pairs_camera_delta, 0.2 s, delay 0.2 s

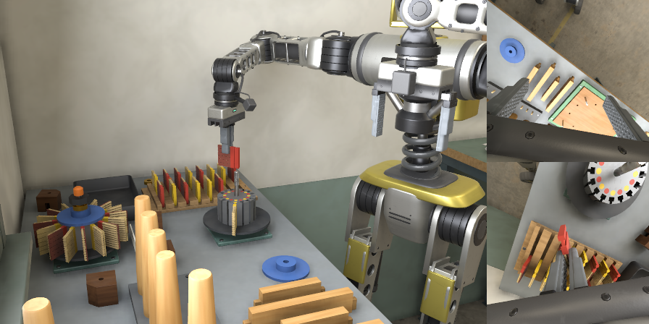R -43 -37 1367, 1 94 33, -52 29 -81, 6. L 280 -44 864, 0 95 32, 69 24 -69, 110. Base. Camera 585, 0 -95 -32

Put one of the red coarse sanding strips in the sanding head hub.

R: position x=-2 y=-9 z=-86 rotation rx=-0.4 ry=-34.8 rz=-11.8 grip=-6 | L: position x=+0 y=+0 z=+0 | base forward=+0 left=+0 turn_left=+0.0
